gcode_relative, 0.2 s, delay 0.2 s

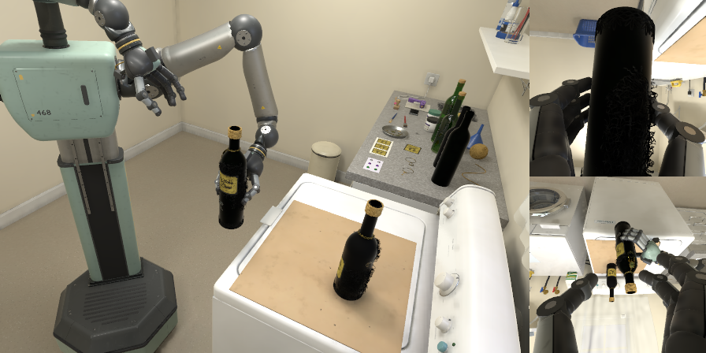R 323 275 390, 31 43 -85, -81 59 0, 54, tips 0 -36 145, 23 58 147, 0 36 147, -23 58 147. L 409 444 135, 61 -63 -47, 72 69 0, 67, tips 0 45 145, 23 -39 147, 0 -40 147, -23 -37 146. Camera 1198 233 731, -78 31 -54, 31 95 8

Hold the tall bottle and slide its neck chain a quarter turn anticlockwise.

T1 G91 G1 X0.0 Y0.0 Z0.0 A0.0 B0.0 C0.0 S54.7
T2 G91 G1 X-15.6 Y-33.3 Z-0.2 A0.1 B0.0 C-5.4 S51.6
